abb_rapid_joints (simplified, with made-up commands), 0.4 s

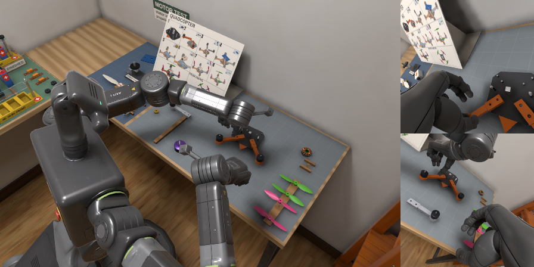R joints 151 77 -109 134 94 -78 46, 380 -261 167, 0 0 -100, 98 22 0, 31, tips 15 24 124, 24 70 125, 7 70 125, -10 40 66, -21 39 60. L joints 109 -13 -95 50 72 -113 122, 578 -40 74, -1 1 -100, -41 -91 -1, 32, tips 15 -23 125, 24 -70 125, 6 -70 126, -10 -41 66, -22 -39 60. Torso joints 188. Base. Camera 50 -599 935, 37 54 -76, 82 -57 0
T_ROB_R: MoveAbsJ [150.5,76.7,-108.7,134.4,93.8,-78.4,46.3], v10, fine, tool0;
T_ROB_R: g_MoveTo 31.3;
T_ROB_R: Set_thumb [14.9,23.6,124.1];
T_ROB_R: Set_index [24.0,69.9,125.5];
T_ROB_R: Set_middle [6.6,69.9,124.9];
T_ROB_R: Set_ring [-9.8,40.3,65.9];
T_ROB_R: Set_little [-21.0,39.4,59.6];
T_ROB_L: MoveAbsJ [109.0,-12.9,-95.3,50.1,71.7,-113.0,121.7], v10, fine, tool0;
T_ROB_L: g_MoveTo 31.9;
T_ROB_L: Set_thumb [14.7,-23.3,124.6];
T_ROB_L: Set_index [24.2,-70.2,124.8];
T_ROB_L: Set_middle [6.1,-70.4,125.6];
T_ROB_L: Set_ring [-9.6,-40.6,66.1];
T_ROB_L: Set_little [-21.5,-38.7,59.7];
Set_torso [187.6];
Set_base [0.0,0.0,0.0];

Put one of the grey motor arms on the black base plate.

T_ROB_R: g_MoveTo 31.5;
T_ROB_R: Set_thumb [15.2,23.8,124.2];
T_ROB_R: Set_middle [6.5,69.8,125.0];
T_ROB_R: Set_little [-21.2,39.5,59.1];
T_ROB_L: MoveAbsJ [110.6,-12.5,-93.8,50.0,71.9,-113.9,121.0], v50, fine, tool0;
T_ROB_L: g_MoveTo 31.7;
T_ROB_L: Set_thumb [14.9,-23.9,124.1];
T_ROB_L: Set_index [24.2,-70.3,124.8];
T_ROB_L: Set_middle [5.4,-70.2,124.8];
T_ROB_L: Set_ring [-9.6,-40.7,66.3];
T_ROB_L: Set_little [-21.4,-38.7,59.7];
Set_base [0.1,0.0,0.0];
